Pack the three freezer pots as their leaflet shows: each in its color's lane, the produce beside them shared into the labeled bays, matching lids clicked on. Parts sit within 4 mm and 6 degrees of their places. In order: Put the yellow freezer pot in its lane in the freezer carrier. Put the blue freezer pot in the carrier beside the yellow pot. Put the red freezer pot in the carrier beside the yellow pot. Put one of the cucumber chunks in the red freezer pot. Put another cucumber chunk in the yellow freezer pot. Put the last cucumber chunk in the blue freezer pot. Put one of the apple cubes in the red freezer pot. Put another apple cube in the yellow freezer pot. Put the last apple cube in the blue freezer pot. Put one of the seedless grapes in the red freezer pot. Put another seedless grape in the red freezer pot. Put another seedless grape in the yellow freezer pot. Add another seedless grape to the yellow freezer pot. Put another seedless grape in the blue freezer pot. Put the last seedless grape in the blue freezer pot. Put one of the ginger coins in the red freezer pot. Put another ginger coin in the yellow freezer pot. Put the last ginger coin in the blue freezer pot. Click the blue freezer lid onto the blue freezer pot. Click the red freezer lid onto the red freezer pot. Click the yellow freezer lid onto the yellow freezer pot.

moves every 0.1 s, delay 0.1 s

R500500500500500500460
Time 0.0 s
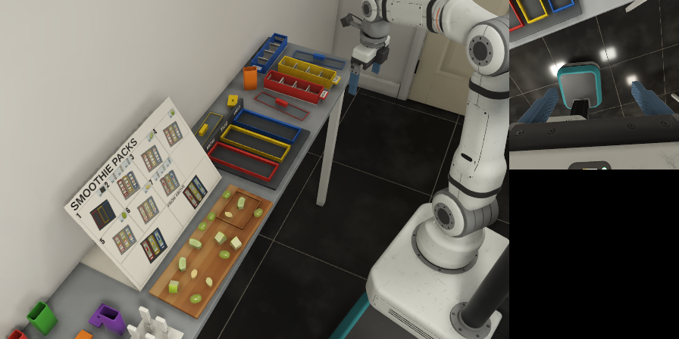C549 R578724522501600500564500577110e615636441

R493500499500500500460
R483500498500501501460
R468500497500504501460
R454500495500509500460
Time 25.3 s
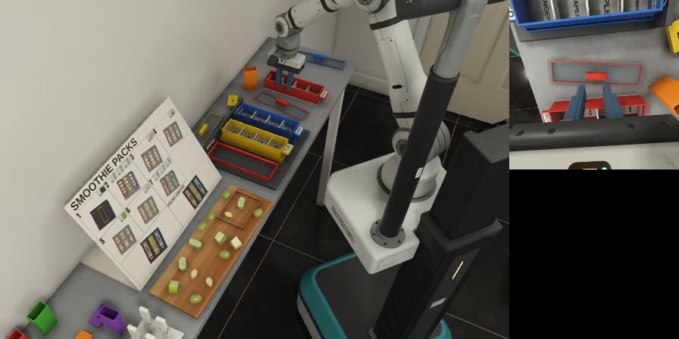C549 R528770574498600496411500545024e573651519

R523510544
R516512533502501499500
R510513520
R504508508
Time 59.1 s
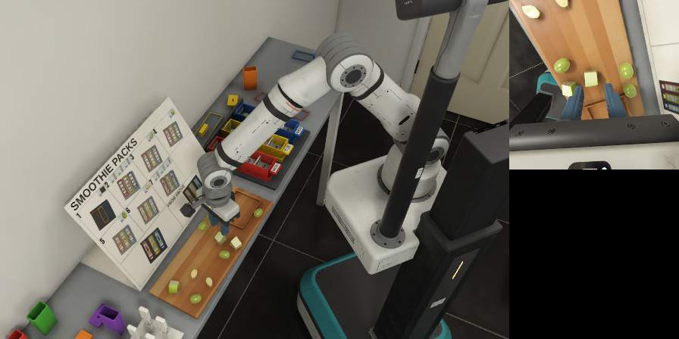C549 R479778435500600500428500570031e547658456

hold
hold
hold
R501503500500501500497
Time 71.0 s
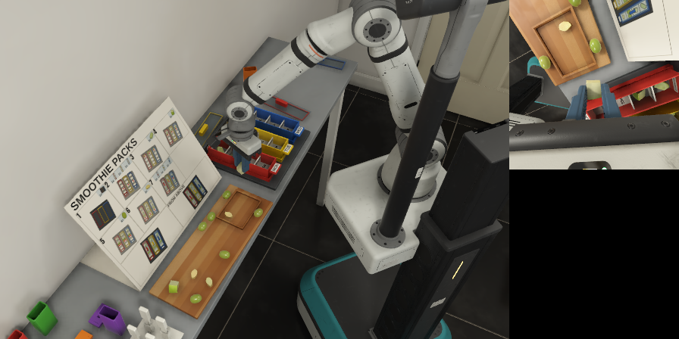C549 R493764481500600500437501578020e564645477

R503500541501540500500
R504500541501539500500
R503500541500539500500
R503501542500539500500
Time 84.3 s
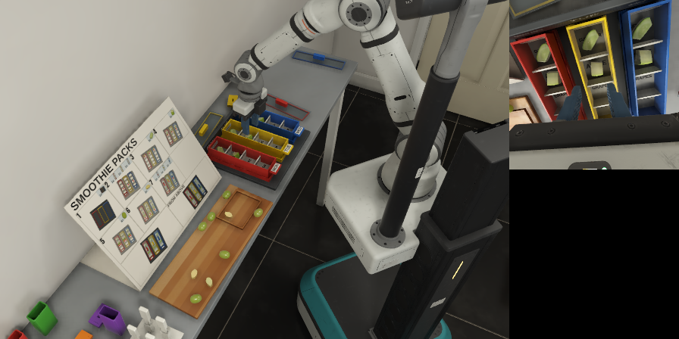C549 R498770520501600500556499583037e562648495

R482500445499497500500
R481501445499497501500
R482503444499497501500
R482506445499497500500
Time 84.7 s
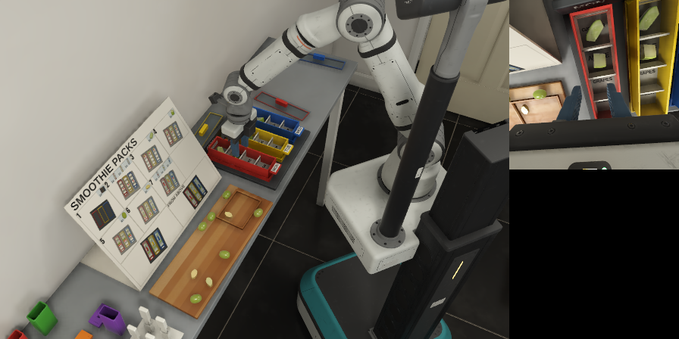C549 R491770498500600500553500585037e558648485

R483511448
R484515452500498500500
R489517465
R493516479
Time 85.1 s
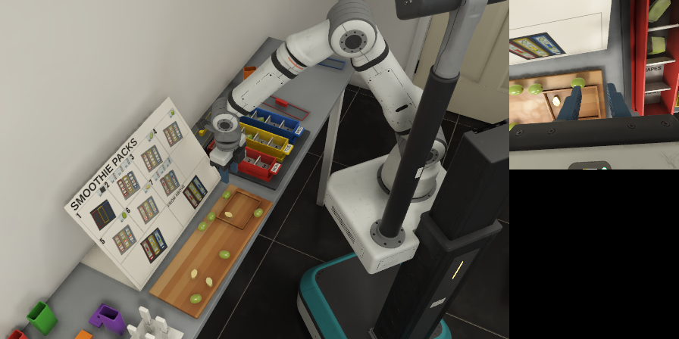C549 R484774476501600500550499587037e552652476

R497510492
R499504498
hold
hold
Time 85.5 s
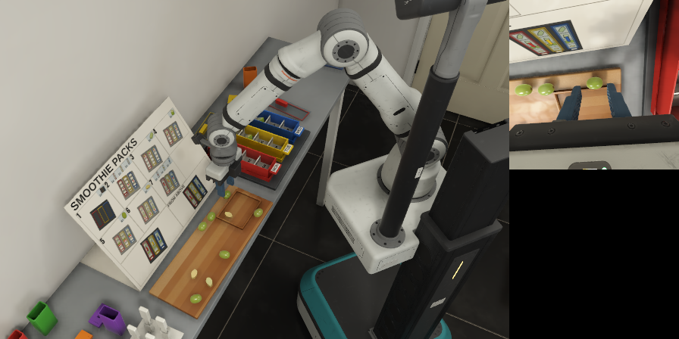C549 R482779471500600500550500587037e548655473

R500503501500499500500
R500507502
R500511502
R500513501
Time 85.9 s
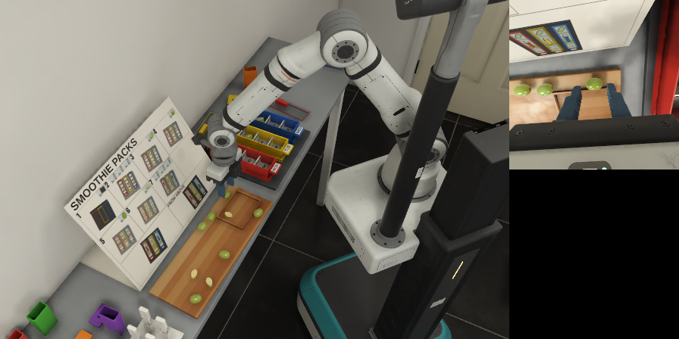C549 R482780471500600500549500587037e548655474

R500512500
R500509500500500500488
R500505500
hold
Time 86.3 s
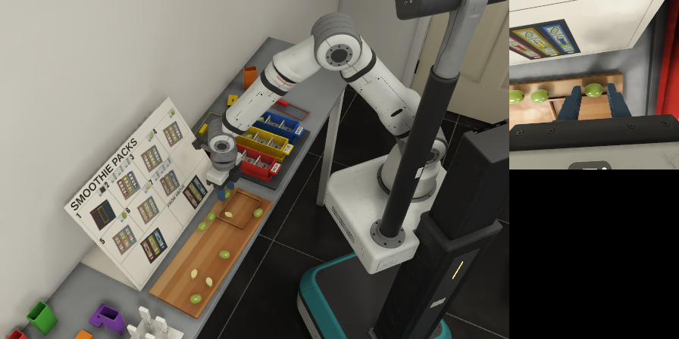C549 R482785471500600500549500587037e545657474

R500501500
hold
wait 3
R500492500
R500483501500502500500
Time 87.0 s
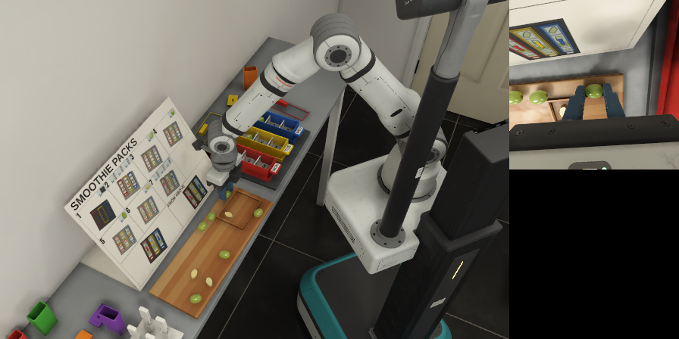C549 R482785471500600500549500587027e545658474

R502475504500509500500
R504475507500518500500
R507477512500528500500
R510481517500534500500
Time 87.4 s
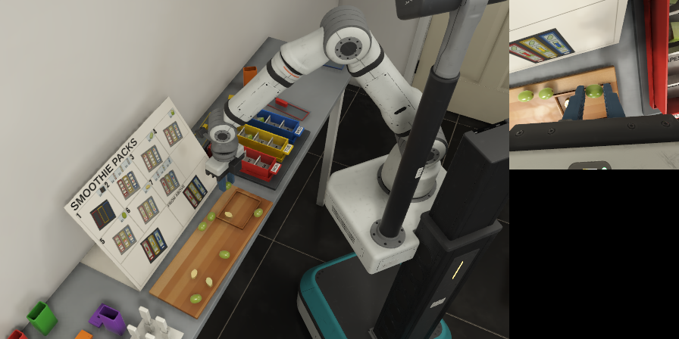C549 R483776473500600500563500578027e550654474

R512485521500537500500
R512489522500538500500
R512493523500538500500
R513496524500537500500
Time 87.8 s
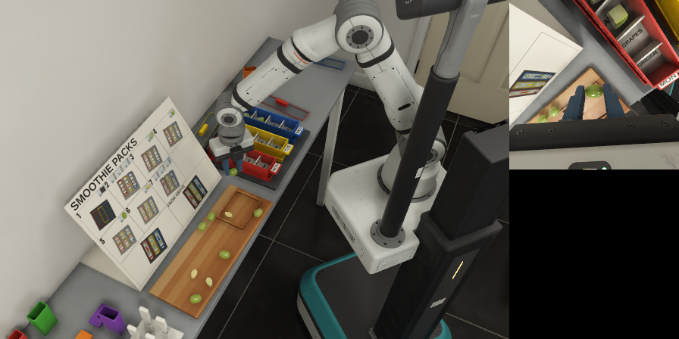C549 R487770481500600500593500536027e556649478

R514499525500537500500
R514501525500537500500
R513502524500536500500
R512504523500533500500
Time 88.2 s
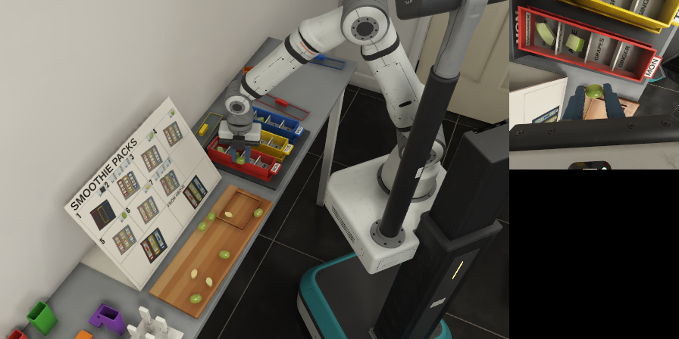C549 R493770492500600500599500484027e560647482

R510506520500524500500
R509507516500514500500
R505505508
R502502503
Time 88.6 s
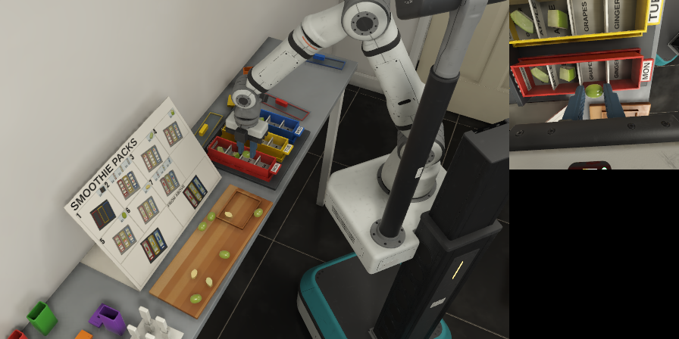C549 R497772499500600499589500455027e561647486

R500500500501500499500
R500500500
R500500500500500500500
hold
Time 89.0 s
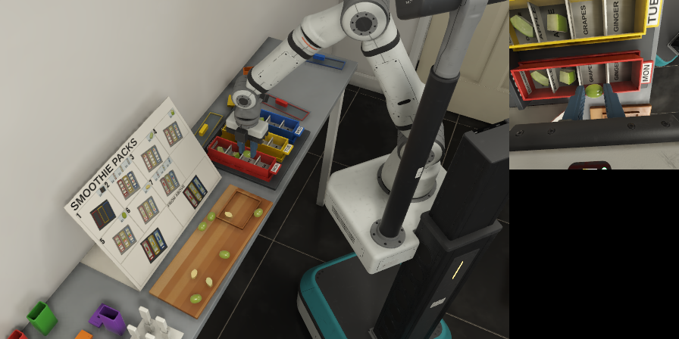C549 R497772499500600500589500455027e561647486

hold
R500506499
R499513499
R499517499
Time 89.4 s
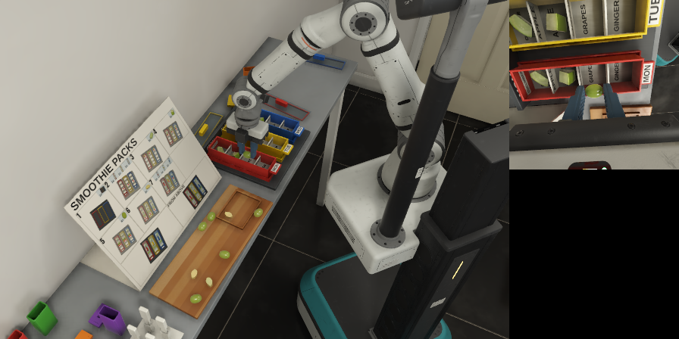C549 R497774499500600500589500455027e561647486

R500515500500500500503
R501510500
R500504500
hold
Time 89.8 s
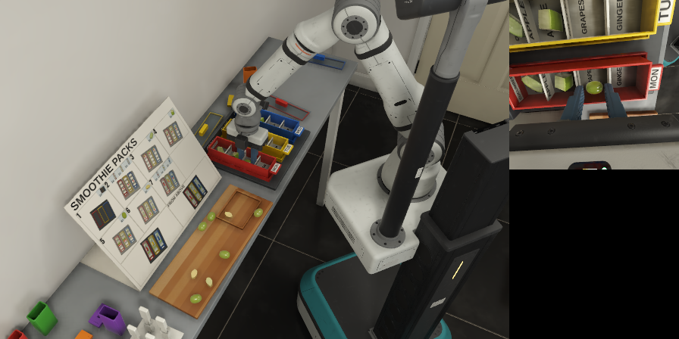C549 R497779499500600500589500455030e557649487

R500500500
hold
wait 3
R500487500
R500475498500500500507
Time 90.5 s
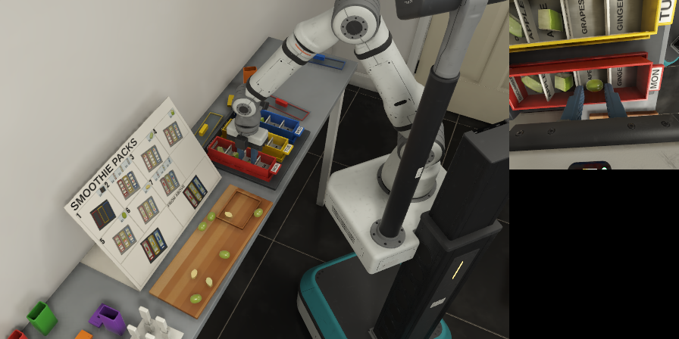C549 R497779499500600500589500455030e556650487

R502473489500496500500
R504481479500490500500
R505488471500481500500
R506491466500473500500
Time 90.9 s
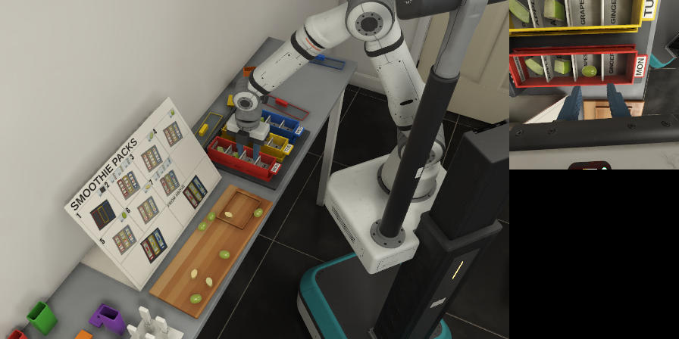C549 R498770494500600500593500463037e563646484

R507495462500467500500
R507497459500464500500
R508500458500464500500
R508502458499464500500
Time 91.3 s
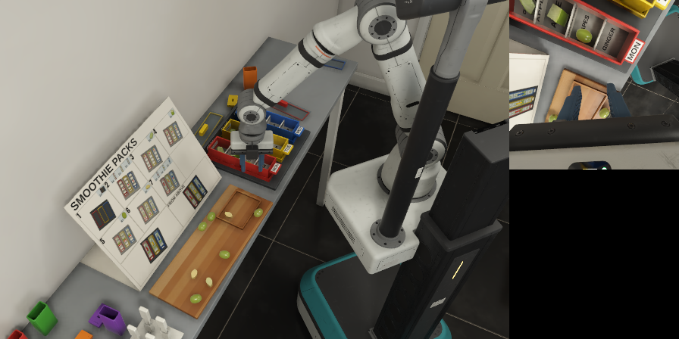C549 R501768478500600500600500510037e567643478

R508507459499464499500
R506511461500464500500
R505515465500468500500
R505517472500474500500
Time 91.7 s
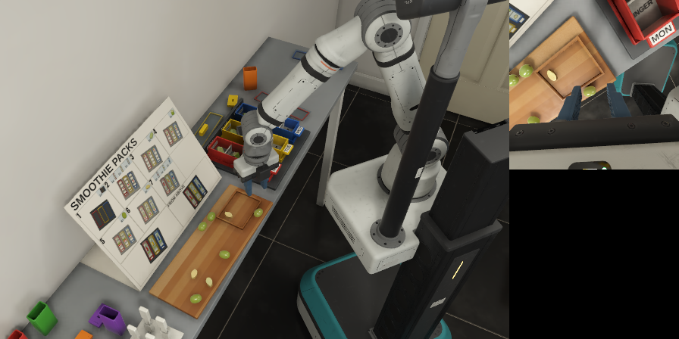C549 R504771462500600500582500557037e567643471

R504519482499483500500
R502517490499491500500
R501511496
hold
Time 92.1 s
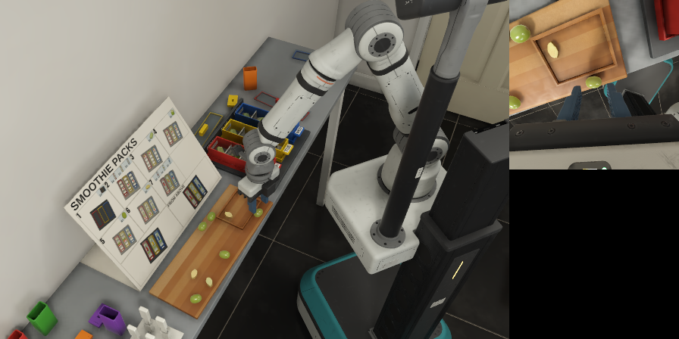C549 R505778455500600500568500573037e562646467

hold
hold
R499503501500499500500
R498507502500497500500
R499511502
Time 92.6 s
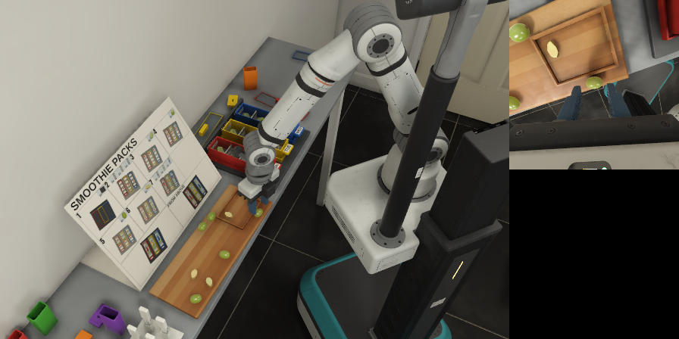C549 R505779455500600500568500573037e561647466

R499513501
R500512500
R500509500500500500489
R500505500
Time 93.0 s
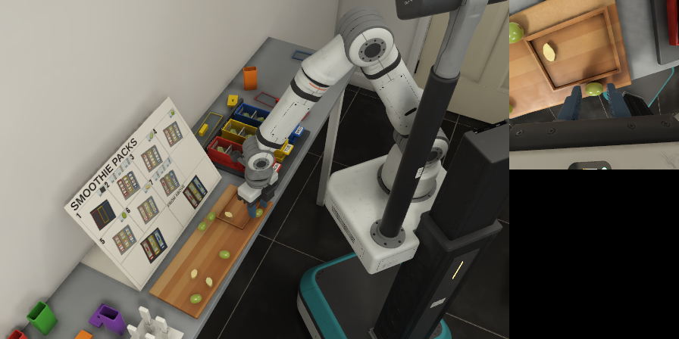C549 R505784455500600500566500575037e557649466

R500502500
hold
hold
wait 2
R500490500
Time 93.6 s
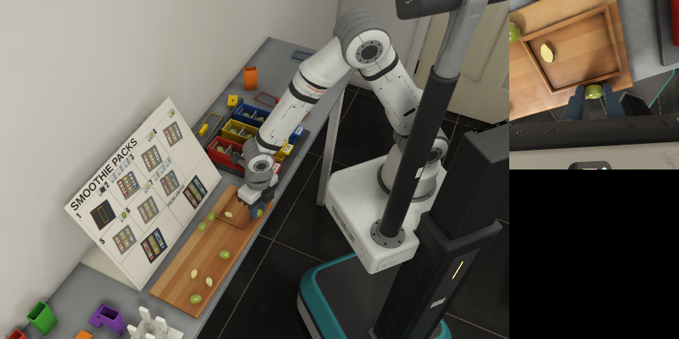C549 R505785455500600500566500575027e557650466

R500480503500502500500
R499472511500510500500
R499472521500519500500
R497475533500528500500
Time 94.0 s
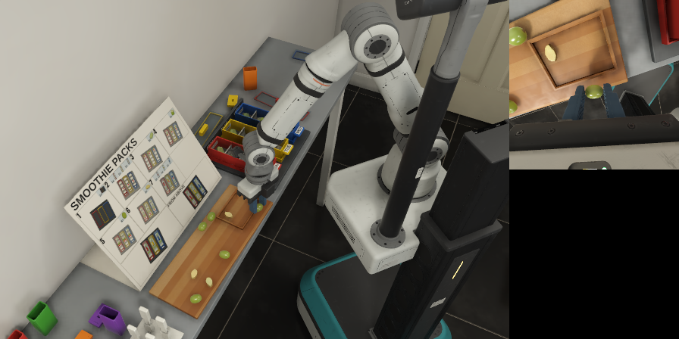C549 R505779457500600500570500571027e561647467

R496480541500535500500
R495486547500539499500
R495492550500541499500
R495497551501541500500
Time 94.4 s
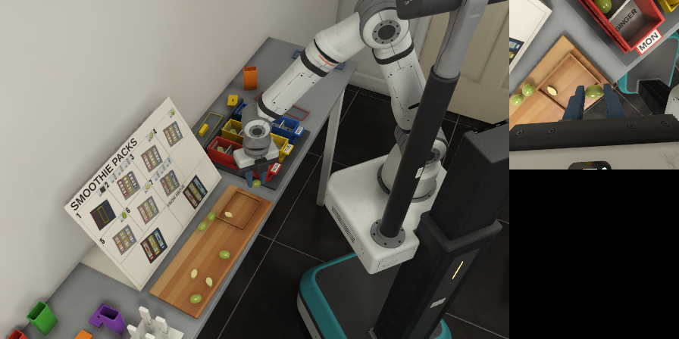C549 R503770472500600499594500533027e567643475

R495500551501540500500
R495502549500538500500
R495504546500534500500
R496506536501523500500
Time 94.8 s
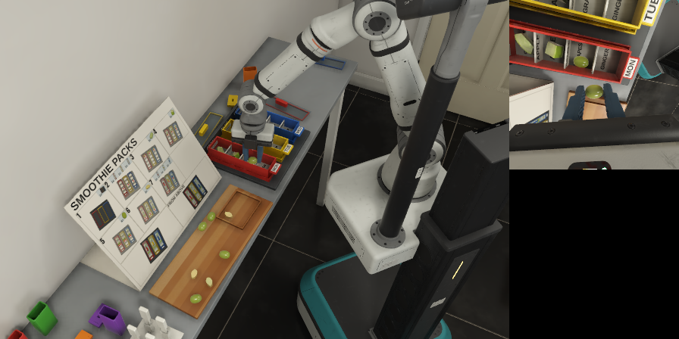C549 R501770493500600499597500477027e565644483

R498508525501512500500
R499506513
R499502505500501500500
hold
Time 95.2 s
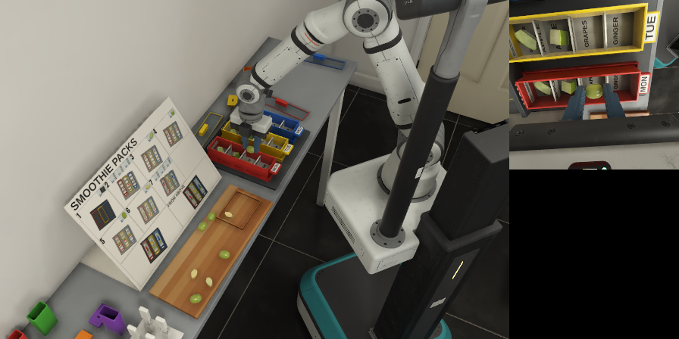C549 R500772504500600499589500455027e562646488

R500500499501500500500
hold
hold
R500506500
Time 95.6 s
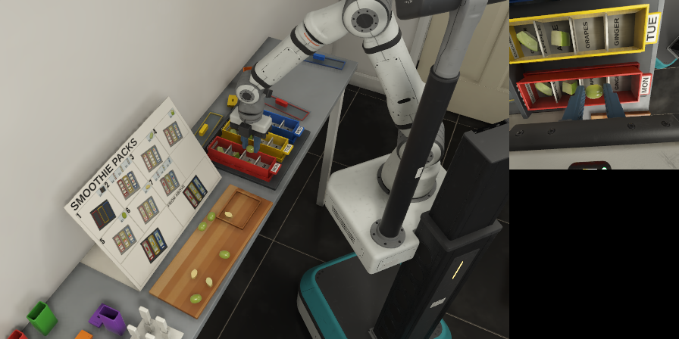C549 R499772504500600500589500455027e562646488

R501512500
R501516500
R500515500500500500503
R500510500
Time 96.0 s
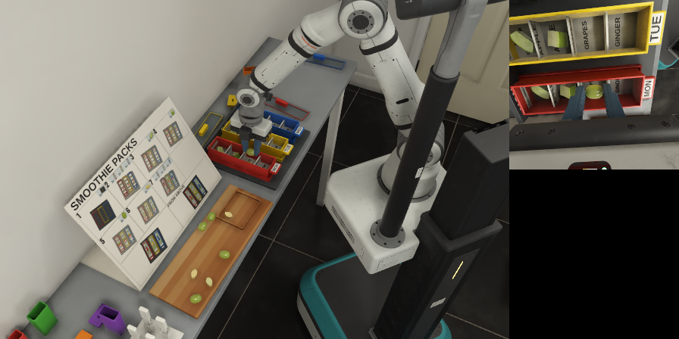C549 R500776504500600500589500455027e560648489

R500505500
R500501500
hold
hold
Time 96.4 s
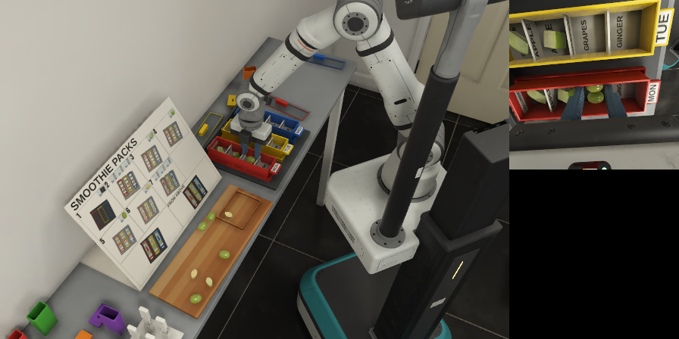C549 R500779504500600500589500455030e558649489

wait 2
R500495500
R500490500
R500484500
R500482498499500500507
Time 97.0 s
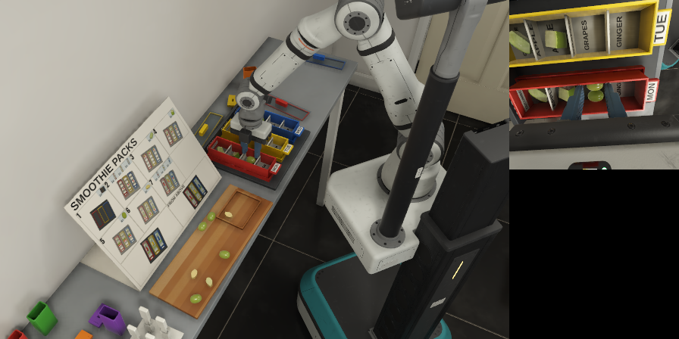C549 R500777504500600500589500455030e559648489

R498483488
R495487476500499500500
R492492462501497500500
R490495453500496500500
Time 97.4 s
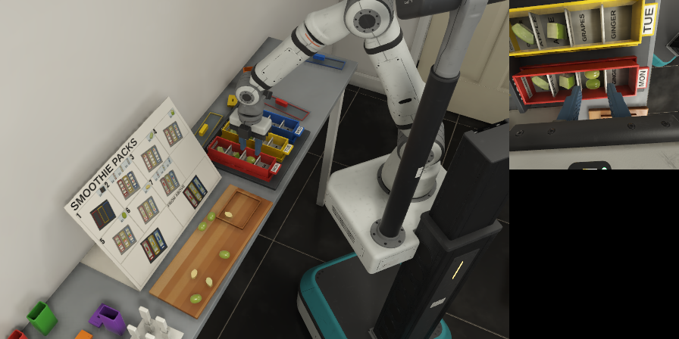C549 R499771500500600500590500456037e563646486

R489498447499495500500
R489499446499495500500
R489500446500495500500
R488500446500494500500
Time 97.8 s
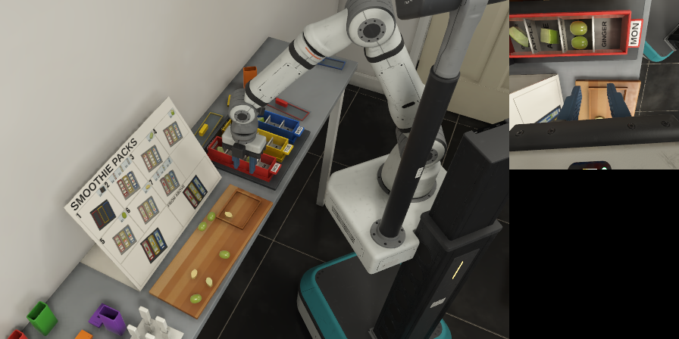C549 R495770479500600500592500462037e562646478

R488500446500494500500
R489500447499494500500
R489500447499494500500
R489502447499495500500
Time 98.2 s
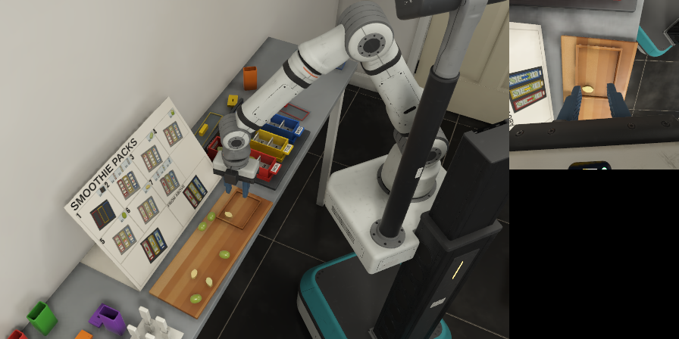C549 R490770458500600501595500469037e558648468

R488504447500495500500
R489507447499494500500
R489511449499495500500
R491515454499496500500
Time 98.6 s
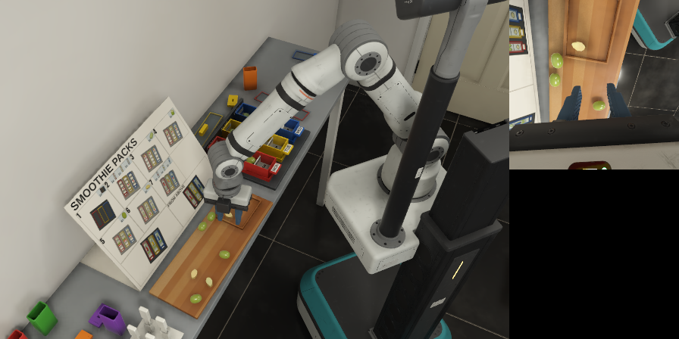C549 R485771436500600500597500477037e554653458

R493517468
R496515482
R498509493
hold
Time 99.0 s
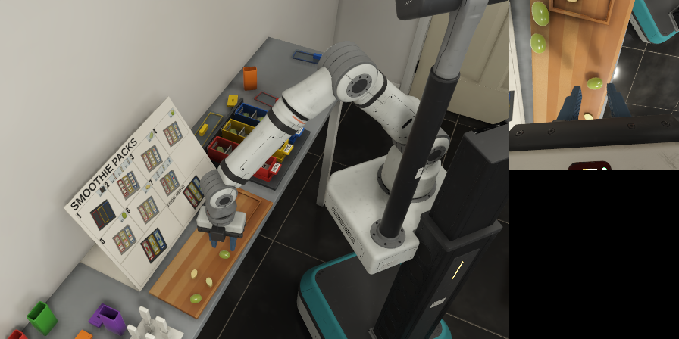C549 R483778422500600500598500480037e548659450

hold
R500500501
hold
hold
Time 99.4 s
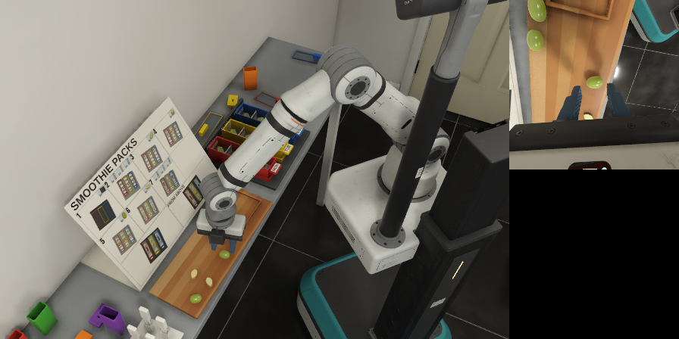C549 R482779421500600500598500480037e548660450

R502503501500499500500
R502507501500498500500
R502512501
R501514500
